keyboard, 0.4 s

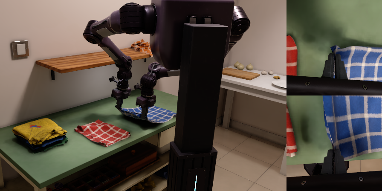R 31 634 1470, -7 99 7, 68 0 73, 3. L -118 635 1599, -15 98 14, 68 0 73, 3. Base. Camera 1492, 1 33 94, 100 -4 0

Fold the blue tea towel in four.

R> a1 r7 s1 x3 L> r7 s1 j1 x2
